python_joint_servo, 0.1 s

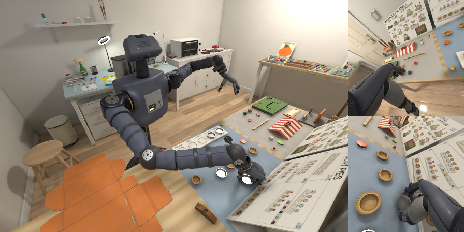R joints 73 12 -63 56 67 -62 -7, 701 -12 15, 0 0 -100, 71 71 0, 42, tips 15 17 124, 24 74 125, 6 75 125, -10 40 65, -22 39 58. L joints 95 105 -70 127 83 -80 35, 380 450 170, 0 0 -100, -98 -21 0, 96, tips 15 12 123, 21 -106 124, 4 -106 125, -13 -107 122, -28 -104 102. Torso joints 553. Base. Camera 701 -494 621, -54 62 -57, 76 64 -3
right.servo_j([1.280, 0.204, -1.100, 0.984, 1.177, -1.090, -0.127])
right.gripper.move(0.042)
right.move_thumb(0.015, 0.017, 0.124)
right.move_index(0.024, 0.074, 0.125)
right.move_middle(0.006, 0.075, 0.125)
right.move_ring(-0.010, 0.040, 0.065)
right.move_little(-0.022, 0.039, 0.058)
left.servo_j([1.656, 1.826, -1.226, 2.224, 1.447, -1.391, 0.612])
left.gripper.move(0.096)
left.move_thumb(0.015, 0.012, 0.123)
left.move_index(0.021, -0.106, 0.124)
left.move_middle(0.004, -0.106, 0.125)
left.move_ring(-0.013, -0.107, 0.122)
left.move_little(-0.028, -0.104, 0.102)
torso.move(0.553)
base.move(0.000, 0.000, 0.000)

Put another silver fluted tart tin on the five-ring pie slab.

right.gripper.move(0.039)
right.move_thumb(0.015, 0.019, 0.125)
right.move_index(0.024, 0.073, 0.125)
right.move_middle(0.006, 0.073, 0.125)
right.move_ring(-0.010, 0.040, 0.064)
right.move_little(-0.021, 0.039, 0.058)
